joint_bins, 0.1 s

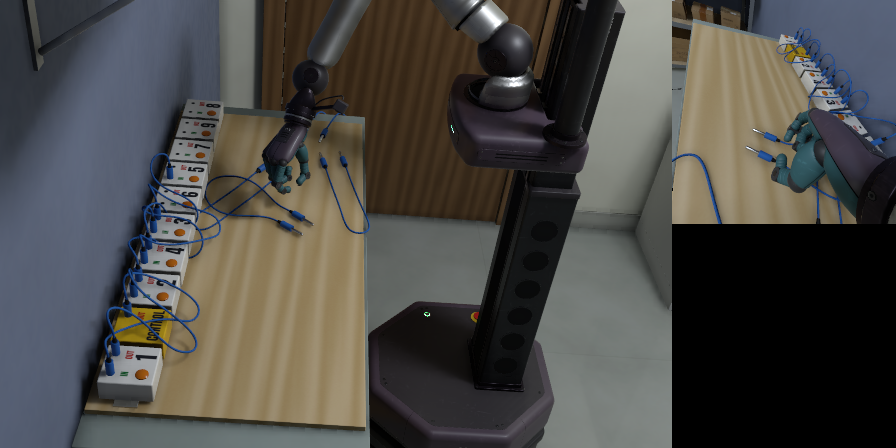R joints 30 59 47 108 -3 11 -48, 485 178 79, -20 16 -97, 63 78 0, 11, tips 18 29 106, 18 66 108, 6 44 74, -10 40 66, -22 39 59. Torso joints 791. Base. Camera 455 1613 1111, -4 -79 -61, -100 -1 7

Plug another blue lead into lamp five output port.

130 141 128 122 127 133 125 30 128 128 128 128 128 128 128 128 128 128 128 128 128 128 128 128 128 128 128
